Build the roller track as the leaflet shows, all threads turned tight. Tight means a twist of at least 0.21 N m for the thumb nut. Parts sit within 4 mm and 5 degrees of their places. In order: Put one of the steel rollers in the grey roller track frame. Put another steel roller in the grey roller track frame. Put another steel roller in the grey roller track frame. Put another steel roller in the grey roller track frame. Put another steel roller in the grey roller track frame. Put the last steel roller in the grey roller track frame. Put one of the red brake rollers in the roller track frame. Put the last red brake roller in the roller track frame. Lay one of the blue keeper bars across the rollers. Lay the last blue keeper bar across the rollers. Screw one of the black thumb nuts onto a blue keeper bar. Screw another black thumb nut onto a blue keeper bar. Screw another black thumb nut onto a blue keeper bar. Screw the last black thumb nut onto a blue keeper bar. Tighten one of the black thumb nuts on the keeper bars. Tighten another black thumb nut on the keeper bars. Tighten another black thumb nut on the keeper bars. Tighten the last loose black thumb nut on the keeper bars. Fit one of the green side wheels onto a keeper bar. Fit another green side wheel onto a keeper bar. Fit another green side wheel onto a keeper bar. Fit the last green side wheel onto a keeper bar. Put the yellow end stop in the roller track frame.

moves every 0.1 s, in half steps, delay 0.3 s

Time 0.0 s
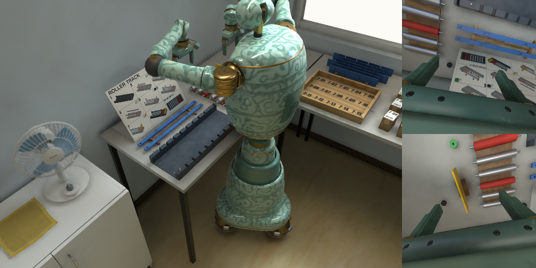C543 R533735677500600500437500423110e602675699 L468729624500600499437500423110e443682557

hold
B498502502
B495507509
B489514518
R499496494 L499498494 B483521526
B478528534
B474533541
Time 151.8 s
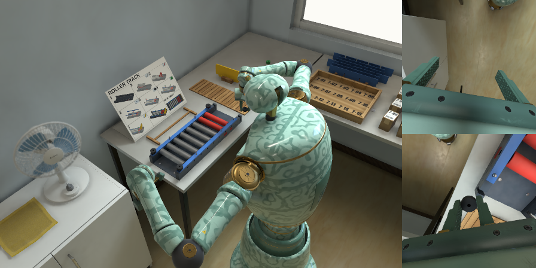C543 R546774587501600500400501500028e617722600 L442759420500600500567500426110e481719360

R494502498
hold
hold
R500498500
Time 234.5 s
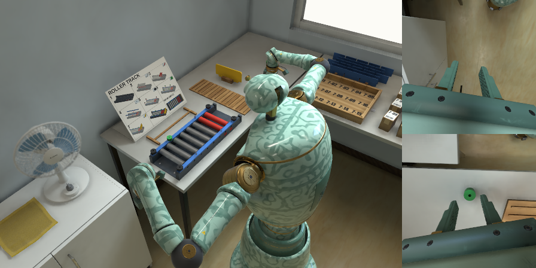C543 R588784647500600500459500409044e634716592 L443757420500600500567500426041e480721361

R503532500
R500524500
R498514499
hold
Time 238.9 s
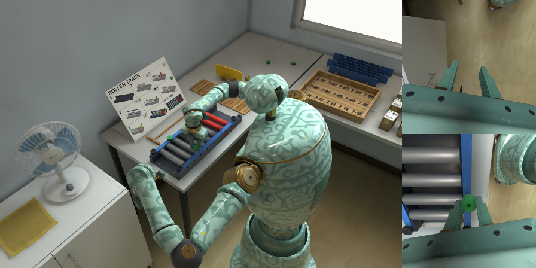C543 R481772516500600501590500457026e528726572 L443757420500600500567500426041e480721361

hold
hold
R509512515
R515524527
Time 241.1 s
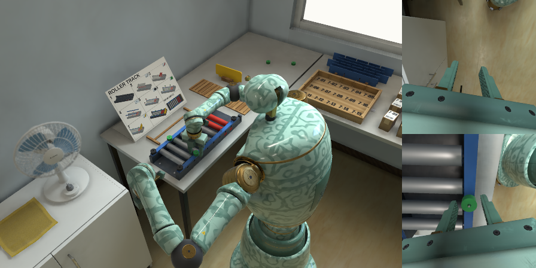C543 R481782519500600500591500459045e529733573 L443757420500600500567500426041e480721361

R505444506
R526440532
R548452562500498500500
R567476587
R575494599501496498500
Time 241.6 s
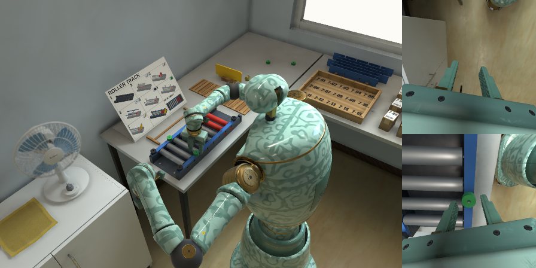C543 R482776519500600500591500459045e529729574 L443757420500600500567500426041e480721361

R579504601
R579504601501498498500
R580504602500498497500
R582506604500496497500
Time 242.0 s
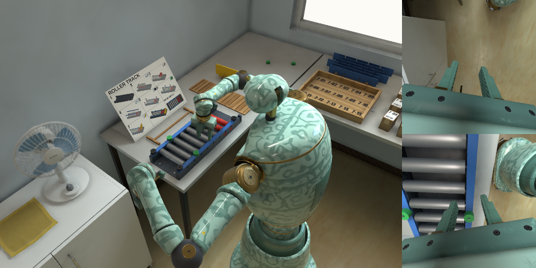C543 R494770536499600500592501460045e543725588 L443757420500600500567500426041e480721361

R582506604501496498500
R580506602
R581504601501498498500
R581504601501496498500
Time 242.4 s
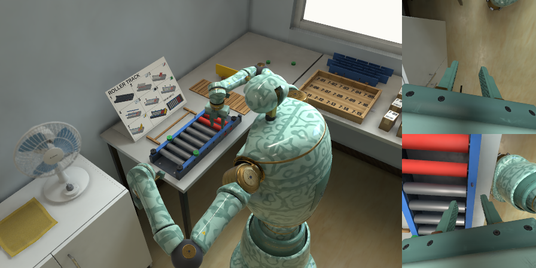C543 R510771557500600500593500462045e567724601 L443757420500600500567500426041e480721361

R580506602501496498500
R580506602
R580504602501498498500
R580504602501496498500
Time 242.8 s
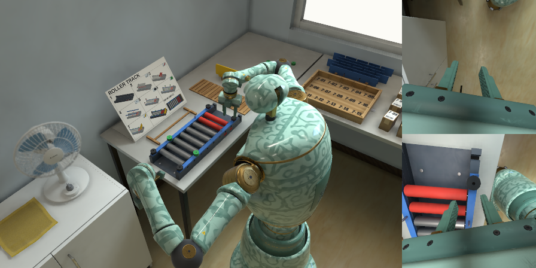C543 R527772578499600500593501464045e595722605 L443757420500600500567500426041e480721361

R580504602
R579504601501498498500
R579504601501496498500
R580504602
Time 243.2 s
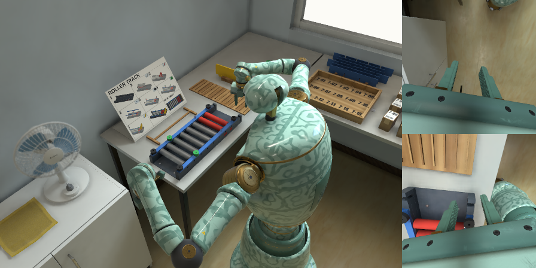C543 R542773597500600500594500466045e616720601 L443757420500600500567500426041e480721361

R580504602501498498500
R579504601501498498500
R579506601501496498500
R579504601
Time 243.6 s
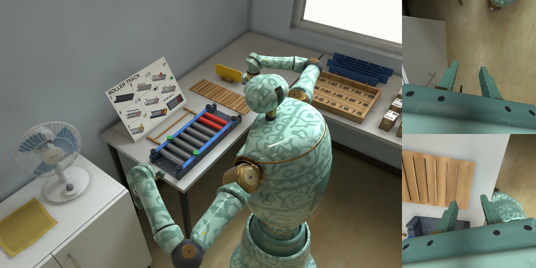C543 R560774621500600499595500469045e628718595 L443757420500600500567500426041e480721361

R580504602501498498500
R579506601501498498500
R575514596503496500500
R567524587
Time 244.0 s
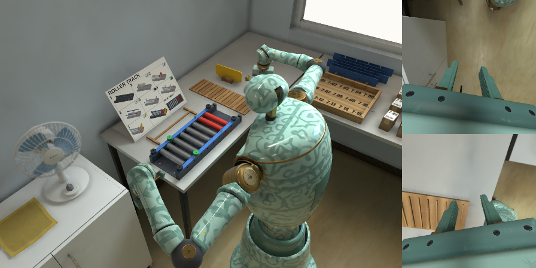C543 R577775642500600499596500471045e631718594 L443757420500600500567500426041e480721361

R546536561
R526542532
R510528513
R502510504501500498500
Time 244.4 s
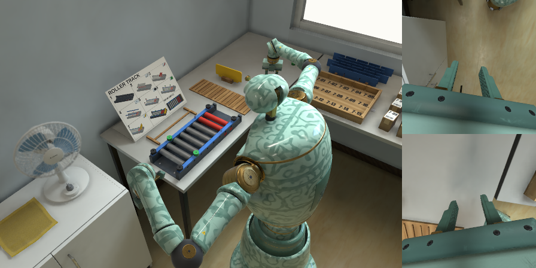C543 R593778662499600500596501473045e625720597 L443757420500600500567500426041e480721361

hold
hold
hold
B501495501
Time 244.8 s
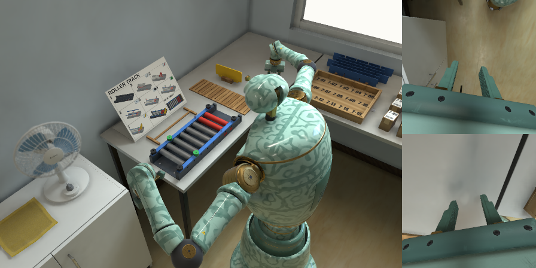C543 R596784666500600500596500473045e621722599 L443757420500600500567500426041e480721361

B502485503
B504474506
L504496505499500502500 B506465508
B507456510
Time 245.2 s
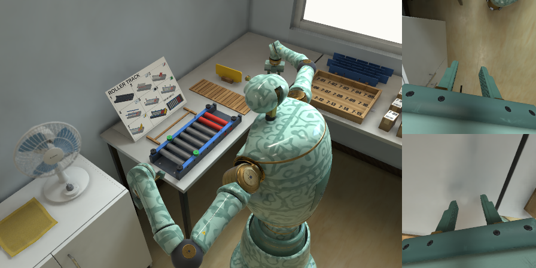C543 R596784667500600501596500473045e621722599 L443757420500600500567500426041e481721361

B508449511
R502500501 B509444512
B510441513
B510439514
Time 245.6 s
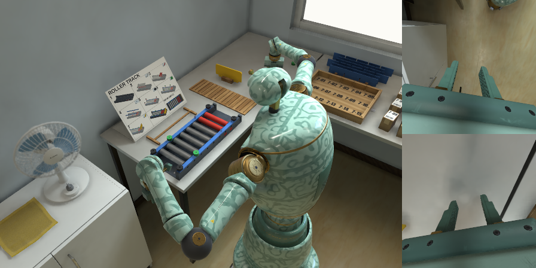C543 R597784678500600501597500474045e624722613 L449757429500600500568500427041e489721372

B510439514
L501500498 B510440513
B509444512
B508451511
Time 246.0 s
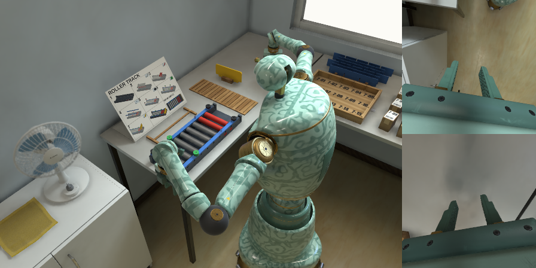C543 R599784704500600500598500479045e628722638 L461757449500600500571500430041e502721392

B507459509
B505467507
B503477505
B502488503
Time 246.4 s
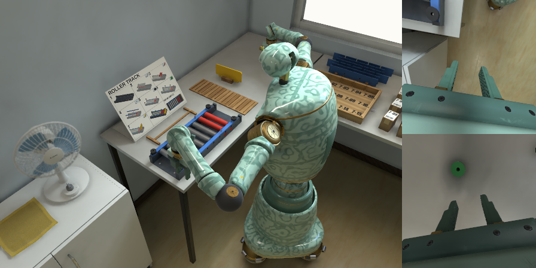C543 R600784727500600500598500482045e631722662 L472757467500600499574500433041e515721411

hold
hold
hold
hold
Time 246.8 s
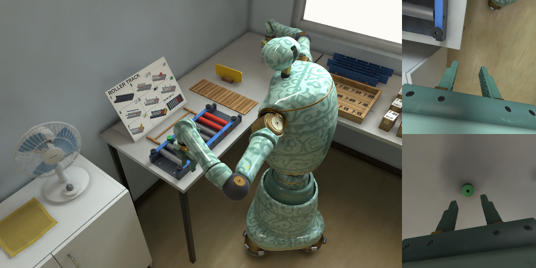C543 R600784737500600500599500484045e632722672 L476757475500600499575500434041e520721420

hold
hold
hold
R511498511
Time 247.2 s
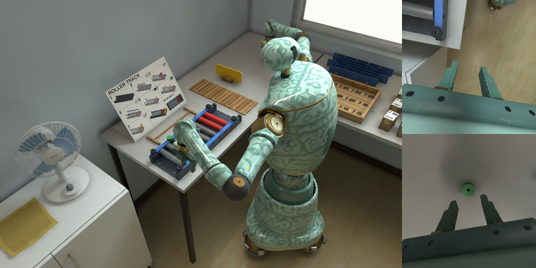C543 R600784737500600500599500484045e632722672 L476757475500600500575500434041e520721420

R522498524
R515498519
R505500506
R502500501500500500500
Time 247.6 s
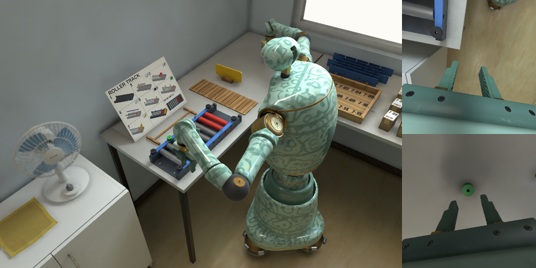C543 R600784738500600500599500484045e632722672 L476757475500600500575500434041e520721420

hold
hold
R492518494
R485538491
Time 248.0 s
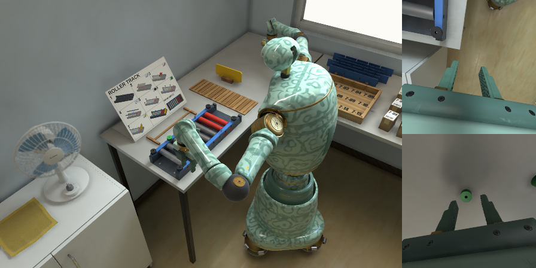C543 R602784740500600500599500484045e629722673 L476757475500600500575500434041e520721420

R488546493
R496542499
R500532500
R501524498
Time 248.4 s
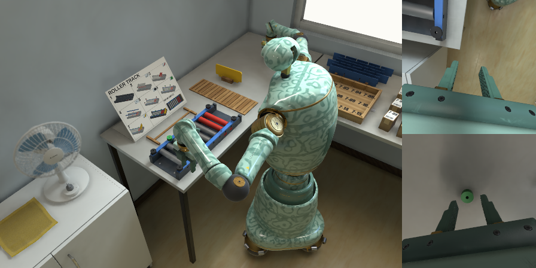C543 R601786740500600500599500484045e629724673 L476757475500600500575500434041e520721420

R501512498
hold
hold
R500498500500500500460
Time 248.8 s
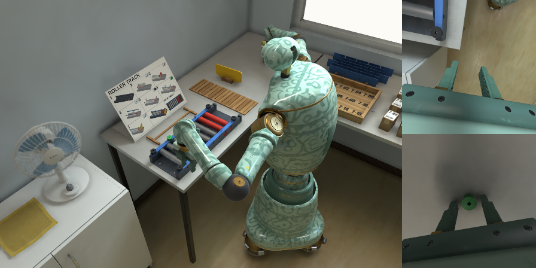C543 R600795739500600500599500484045e627726673 L476757475500600500575500434041e520721420

R500500500500500500460
R500500500500500500464
hold
R500494500
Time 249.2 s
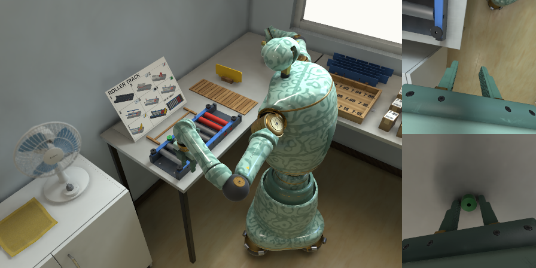C543 R600796739500600500599500484037e627726673 L476757475500600500575500434041e520721420

R500470500
R496442495
R488422473
R474418445
R462442415
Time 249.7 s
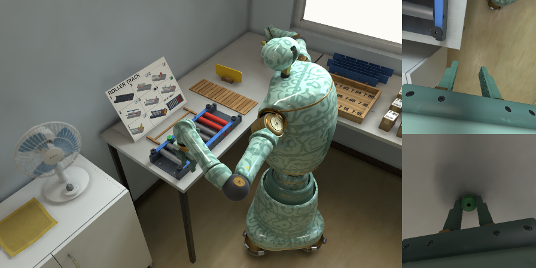C543 R600794739500600500599500484027e627725673 L476757475500600500575500434041e520721420

R451472394499500502500
R447492386
R445496382
R445496382
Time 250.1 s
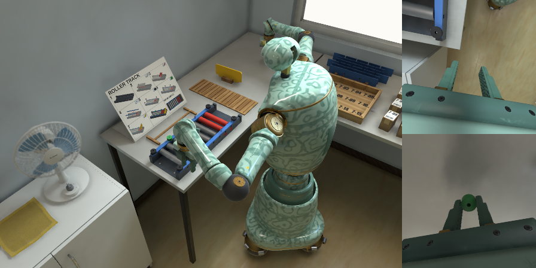C543 R595778729500600501599500484027e638719670 L476757475500600500575500434041e520721420

R445496382
R445498382
R445498382
R444496383
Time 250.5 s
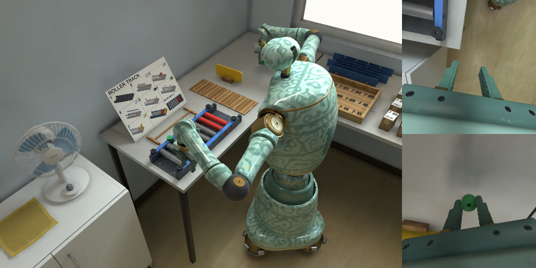C543 R584777705500600501599500484027e646716667 L476757475500600500575500434041e520721420

R445496382
R443498380
R443498380
R445496382496500502500e424516523
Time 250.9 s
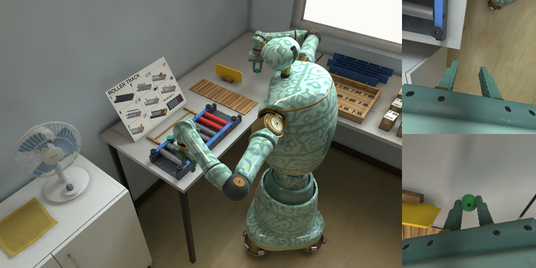C543 R572776680500600501599500484027e643717668 L476757475500600500575500434041e520721420

R443496380
R445494382499500502500
R446498380
R446496380
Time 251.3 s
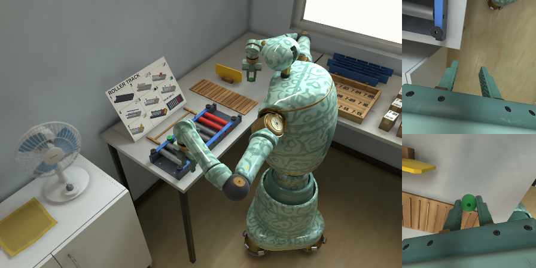C543 R561775655500600500599500484027e631721673 L476757475500600500575500434041e520721420

R445496382497500500500
R445496382
R445496382
R446496383
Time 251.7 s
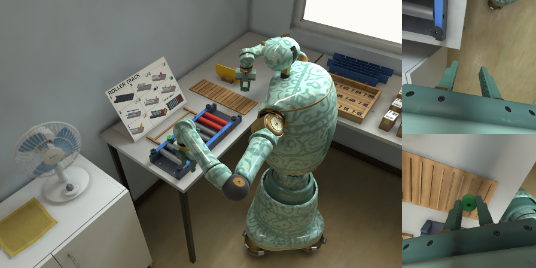C543 R549775631500600501599500484027e606726675 L476757475500600500575500434041e520721420

R448496381
R448496381
R446496383
R445496384
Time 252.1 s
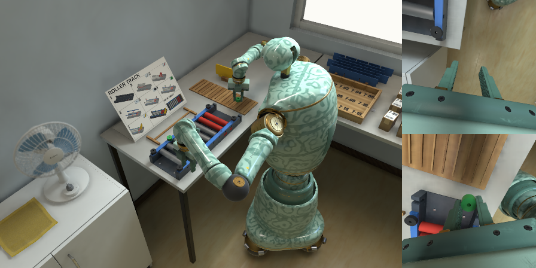C543 R537774606500600501599500484027e576730666 L476757475500600499575500434041e520721420

R445496384
R447496386
R450496391
R458496407
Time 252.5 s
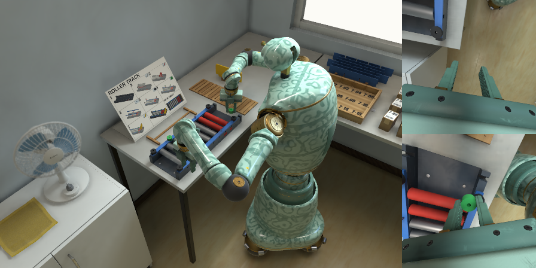C543 R526773582501600501599500484027e552731647 L476757475500600499575500434041e520721420

R467496432
R483498464
R494500488
hold
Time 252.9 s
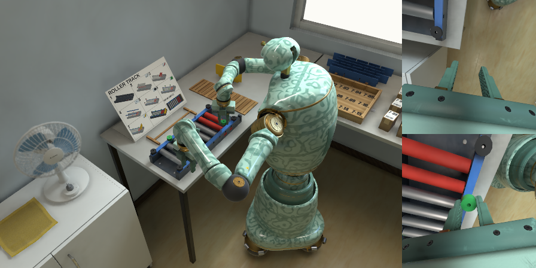C543 R516772559501600501599500484027e539730626 L476757474500600500575500434041e520721420

hold
hold
hold
R500512513
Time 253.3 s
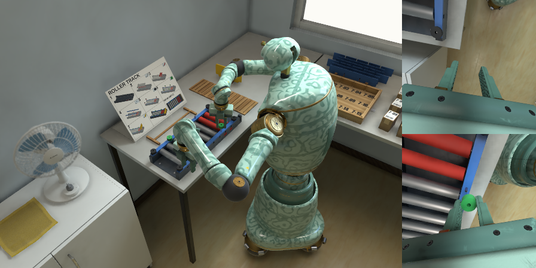C543 R513772555500600500599500484027e537729622 L476757475500600500575500434041e520721420

R500524523
R499526517
R501520506
R502516501
R502516501
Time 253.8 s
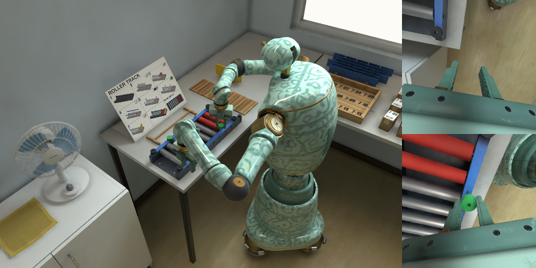C543 R513775557500600500599500484027e538731624 L476757474500600500575500434041e520721420

R500516500
R502518501
R502514501
R502510501
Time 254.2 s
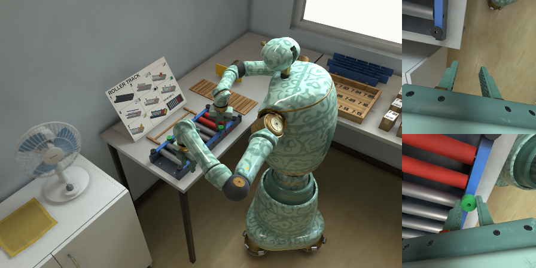C543 R513779558500600500599500484027e539734625 L476757474500600500575500434041e520721420

R502506501
hold
hold
hold
